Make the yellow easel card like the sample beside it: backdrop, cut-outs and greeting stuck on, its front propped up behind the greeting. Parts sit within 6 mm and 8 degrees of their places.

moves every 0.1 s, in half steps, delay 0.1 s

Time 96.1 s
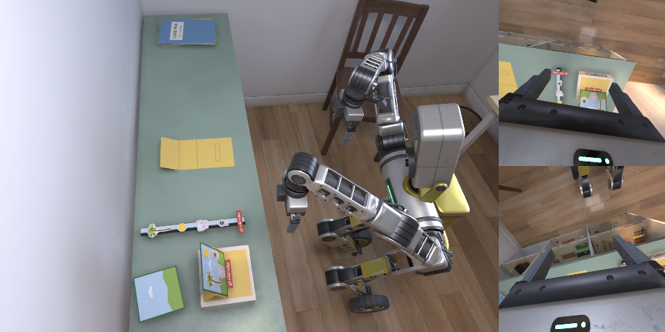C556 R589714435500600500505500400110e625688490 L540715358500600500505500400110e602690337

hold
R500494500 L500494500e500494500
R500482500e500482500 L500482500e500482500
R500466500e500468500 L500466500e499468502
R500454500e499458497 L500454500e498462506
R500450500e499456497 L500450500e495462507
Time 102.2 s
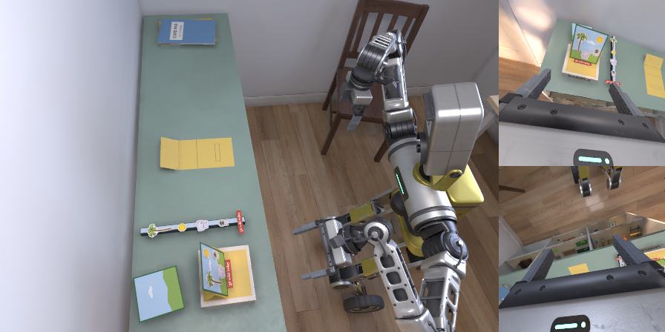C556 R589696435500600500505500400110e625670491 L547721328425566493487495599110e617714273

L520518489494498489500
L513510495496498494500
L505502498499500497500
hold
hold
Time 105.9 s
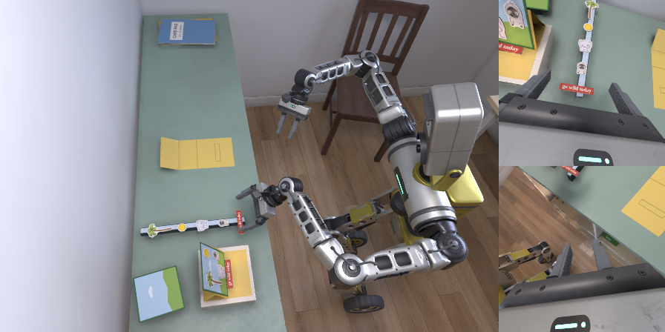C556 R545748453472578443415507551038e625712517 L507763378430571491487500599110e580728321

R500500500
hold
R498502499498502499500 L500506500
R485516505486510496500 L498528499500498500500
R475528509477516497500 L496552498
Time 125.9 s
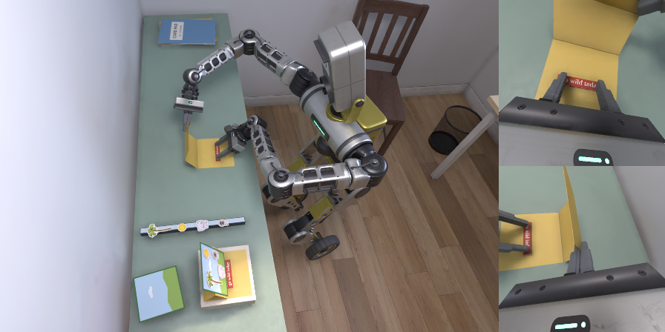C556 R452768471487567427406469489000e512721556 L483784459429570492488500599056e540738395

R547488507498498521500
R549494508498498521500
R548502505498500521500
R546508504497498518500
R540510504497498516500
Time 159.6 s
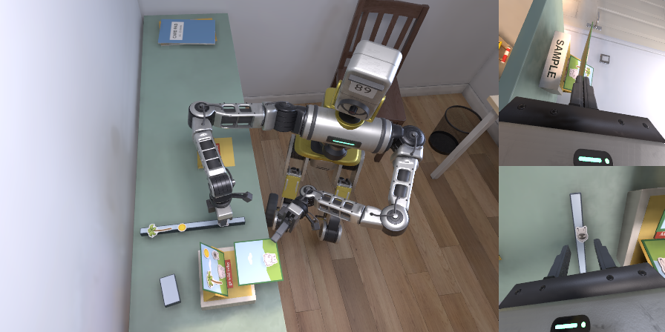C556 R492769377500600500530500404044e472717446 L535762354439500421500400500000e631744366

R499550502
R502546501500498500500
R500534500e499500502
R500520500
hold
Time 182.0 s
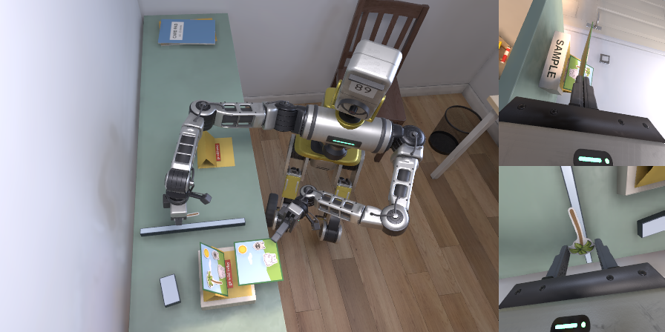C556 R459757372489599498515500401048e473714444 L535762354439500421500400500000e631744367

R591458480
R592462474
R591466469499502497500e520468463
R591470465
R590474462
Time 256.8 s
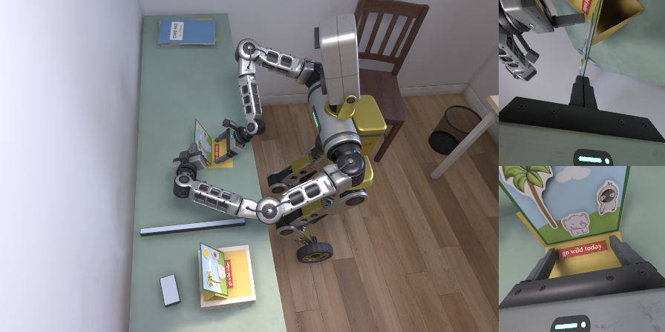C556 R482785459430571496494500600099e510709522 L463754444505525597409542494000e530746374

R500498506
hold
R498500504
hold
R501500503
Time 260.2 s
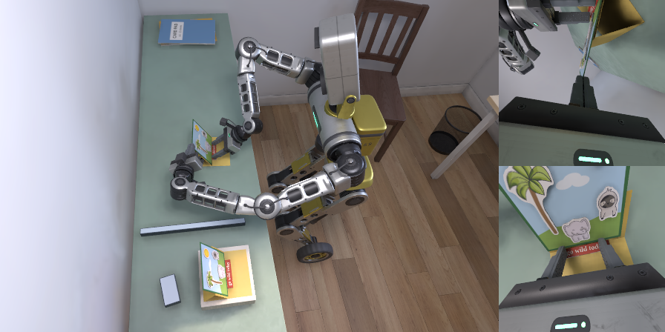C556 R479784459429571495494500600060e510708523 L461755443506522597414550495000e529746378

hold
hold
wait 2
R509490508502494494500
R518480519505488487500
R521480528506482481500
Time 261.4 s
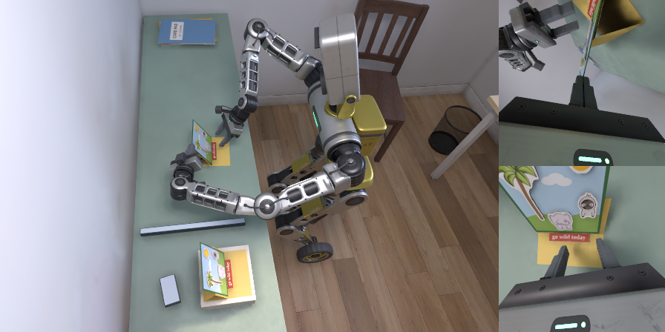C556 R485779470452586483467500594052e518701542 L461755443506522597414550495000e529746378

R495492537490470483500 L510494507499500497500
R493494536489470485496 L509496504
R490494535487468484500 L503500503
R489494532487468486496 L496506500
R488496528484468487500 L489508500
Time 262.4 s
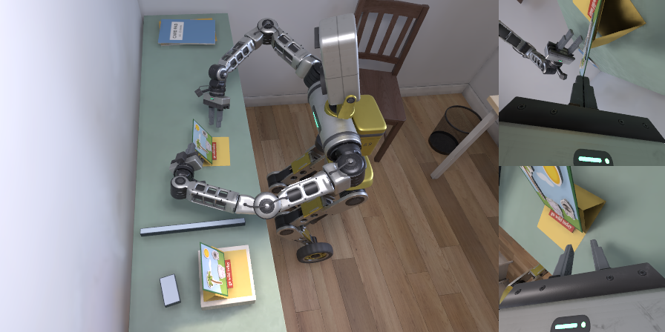C556 R479775486497583444425534556032e531715567 L461756444507522597414551494000e528746378

R485498500480468496500
R484498497480470496496
R484498497480470496500
R484498496480470496496
R484500496480470496500
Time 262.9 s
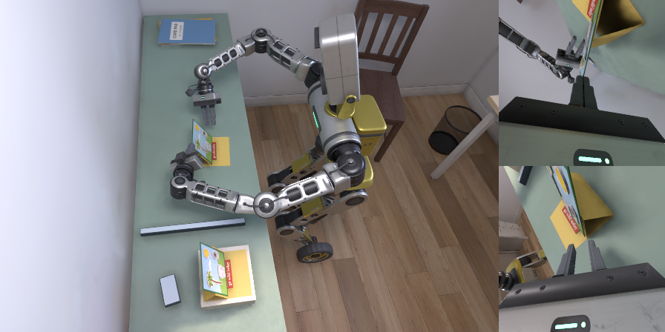C556 R474775486518571432414546524020e525723562 L461756445507522597414551494000e528746379

R483502493480470496495
R482506486484472497500
R484510480488476497500
R491508485493484497500
hold
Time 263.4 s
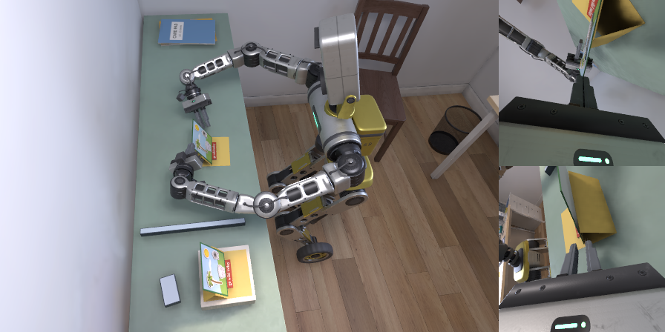C556 R470776482539559429414550495015e516730548 L461756445507522597414551494000e528746379

hold
R500500500
hold
hold
hold
R503506493
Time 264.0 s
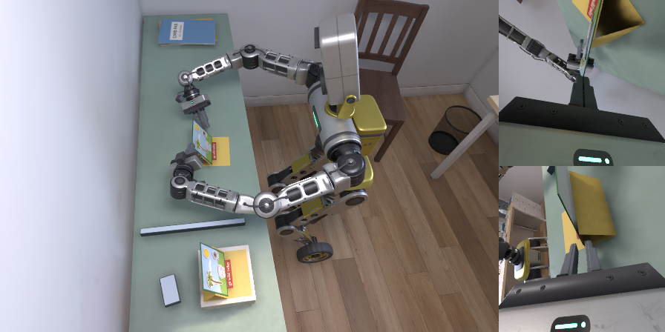C556 R470776482540559429414551494015e515731545 L461756445507522597414551494000e528746379

R506512485501500503500 L498500499
R508516482e500500500 L498500499500498500500
R506514485e497498497 L500500500
R508512486
R508510486
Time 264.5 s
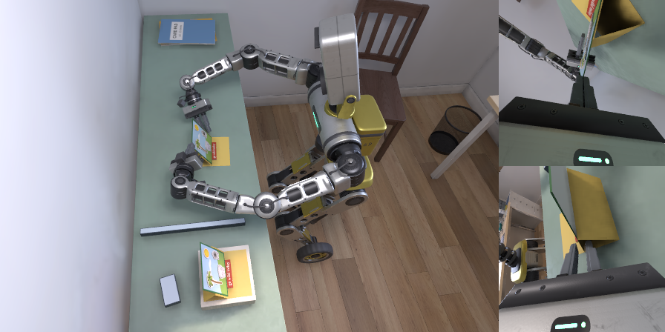C556 R471779478539559430413550494015e515731545 L461756445506522597414551494000e528746379

R506508492
hold
hold
R499498502500500500496
hold
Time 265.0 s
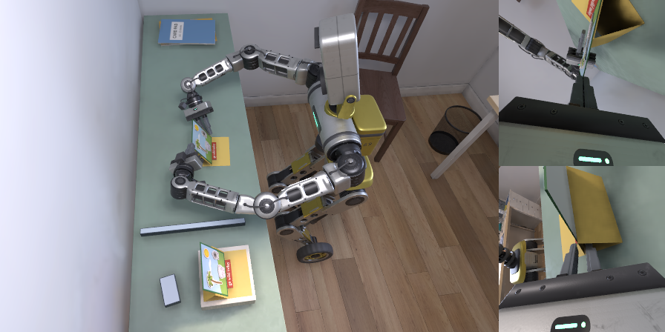C556 R473781477539559430413550494015e515732545 L461756445506522597414551494000e528746378

R498500499500500500497
hold
R500500500500500500497
hold
R500500500500500500497
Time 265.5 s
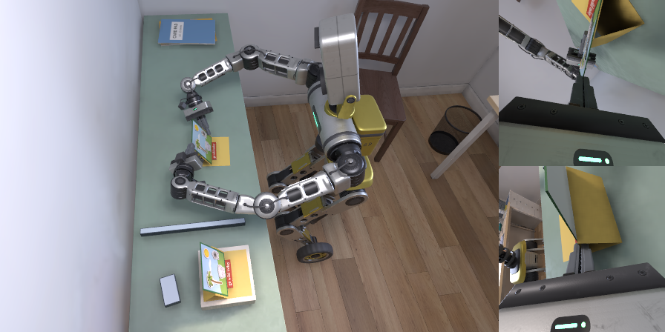C556 R472781477539559430414550494002e515732545 L461756445506522597414551494000e528746378

hold
hold
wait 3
L500500500500500500513
hold
hold
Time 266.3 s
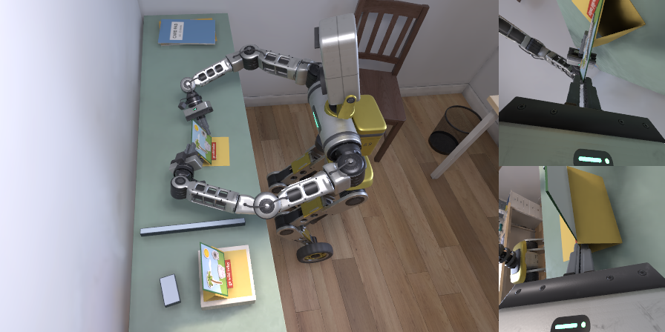C556 R472780477539559430414550494001e514732545 L461756445506522597414551494014e528746378

hold
L503502499
L508504501
R500500500500500500511 L508504501
hold
hold
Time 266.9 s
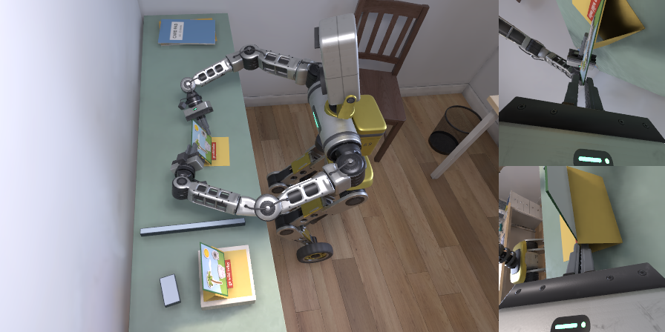C556 R472780477539559429414550494011e515732545 L462757445506522597414551494013e529747377

hold
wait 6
R500502500 L498502499
R497502501
R496502500 L496502500
R496502500 L496502500
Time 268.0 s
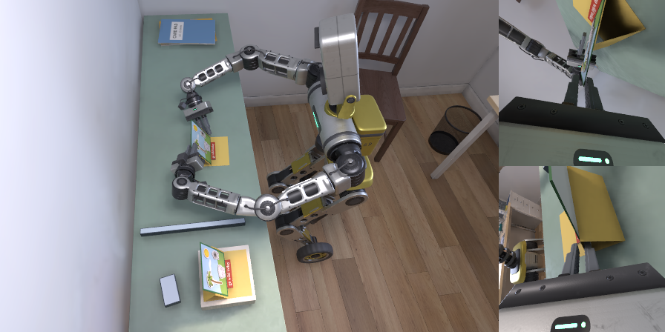C556 R472781477539559429414550494012e514732545 L462757445506522597414551494013e529747377

R497500503
R497496503
hold
hold
R500500500
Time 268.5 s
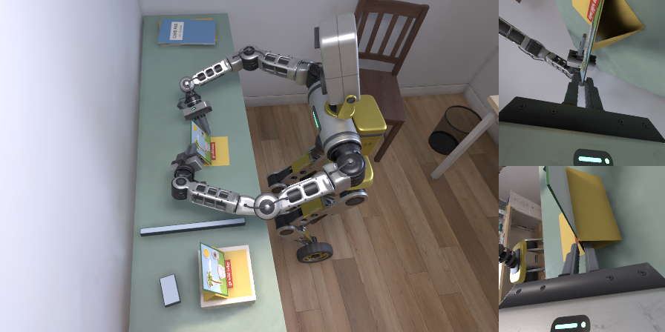C556 R471780477539559429414550494012e514732544 L461757445506522597414551494013e529747378

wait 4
R495492513 L497498486
R488482523 L497494471
R486476529 L498490464
R487476531 L497486462
R487474547 L496476457
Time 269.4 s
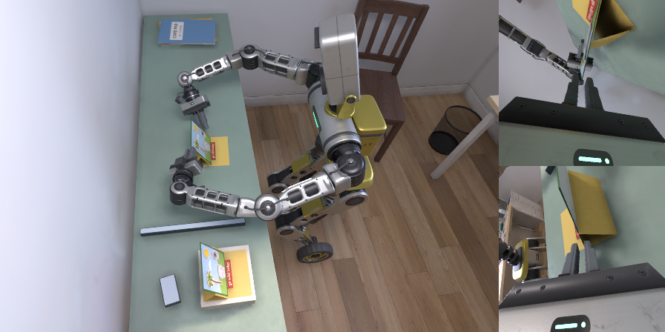C556 R469776482539559429414550494012e514731544 L460756438506522597414551494013e529746377

R491472557500500500538 L499466452500500500537
R493474552 L499468456
R494480539 L499476467
R498490521 L498488484
hold
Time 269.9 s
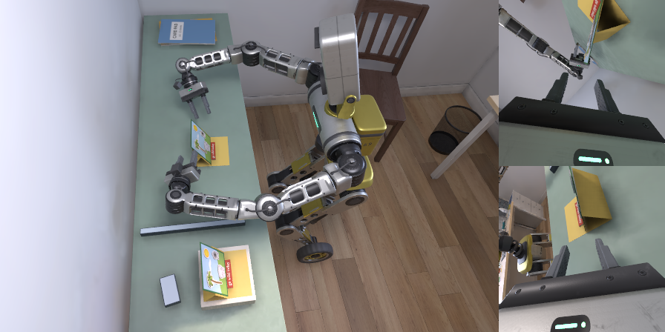C556 R467770495539559429414550494050e515729547 L460748427506522597414551493050e529741374

hold
R500502500
hold
hold
R500500500
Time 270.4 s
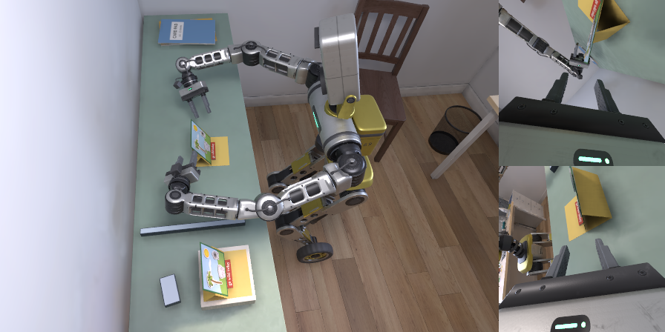C556 R467770495539559429414550494050e515729547 L460748427506522597414551494050e529740374

hold
hold
hold
hold
hold
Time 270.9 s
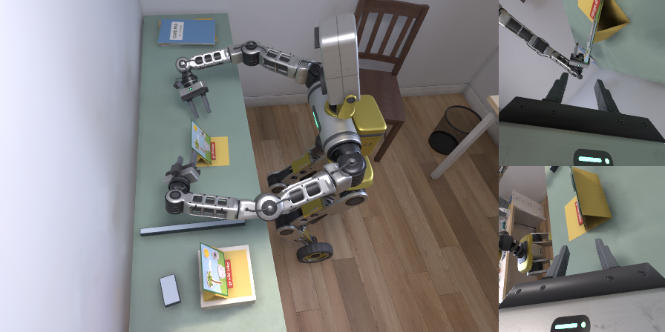C556 R467770495539559429414550494050e515729547 L460748427506522597414551494050e529740374

done
